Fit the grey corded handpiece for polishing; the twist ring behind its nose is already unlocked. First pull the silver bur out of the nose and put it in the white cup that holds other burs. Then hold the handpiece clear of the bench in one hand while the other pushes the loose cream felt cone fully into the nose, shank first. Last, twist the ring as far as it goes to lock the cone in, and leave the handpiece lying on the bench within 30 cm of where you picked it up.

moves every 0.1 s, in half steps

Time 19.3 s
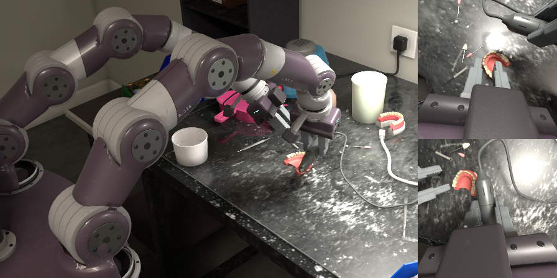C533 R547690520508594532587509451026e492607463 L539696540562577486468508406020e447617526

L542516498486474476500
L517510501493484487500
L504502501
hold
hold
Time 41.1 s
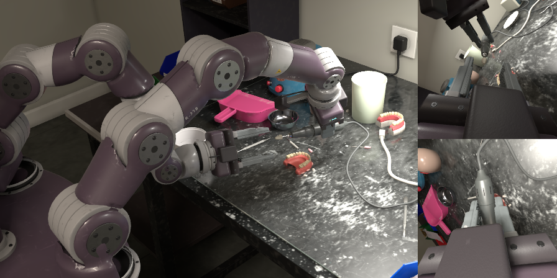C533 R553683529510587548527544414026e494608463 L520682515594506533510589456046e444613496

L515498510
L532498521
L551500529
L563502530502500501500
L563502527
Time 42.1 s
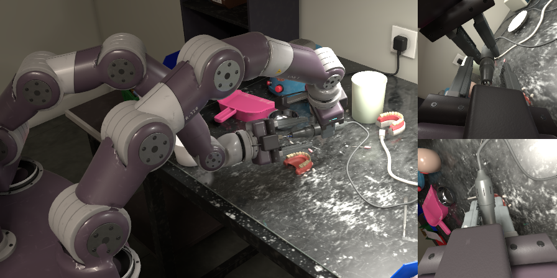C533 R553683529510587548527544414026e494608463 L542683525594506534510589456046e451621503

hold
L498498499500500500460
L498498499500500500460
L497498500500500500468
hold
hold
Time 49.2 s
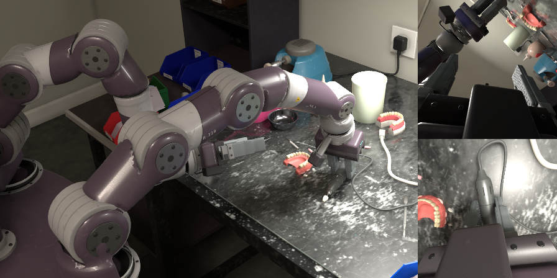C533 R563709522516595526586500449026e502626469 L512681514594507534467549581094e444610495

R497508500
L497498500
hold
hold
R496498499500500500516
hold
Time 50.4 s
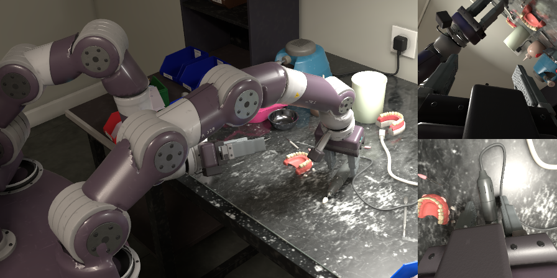C533 R563706521516595526586500449042e501623468 L512681514594507534467549581094e444610495

R488424490500500500540
R475430483499500502540
R472438480499500502540
R475452483500500500516
R484470487
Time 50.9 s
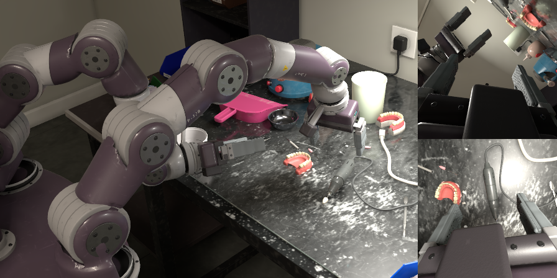C533 R558687517517595527586499448094e495610464 L512681514594507534467549581094e444610495

R491486495
hold
R497498500 L497498500
hold
hold
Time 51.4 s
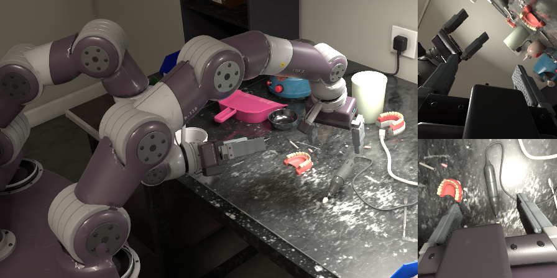C533 R557685517516595526586500448094e494608463 L512681514594507534467549581094e444610495

hold
hold
hold
hold
hold
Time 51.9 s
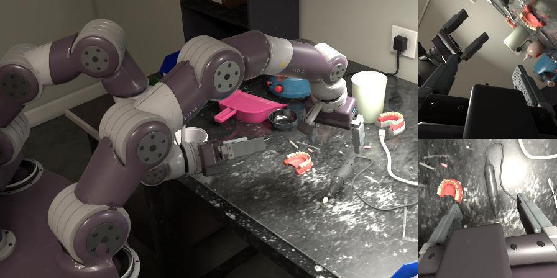C533 R557685517516595526586500448094e494608463 L512681514594507534467549581094e444610495

done
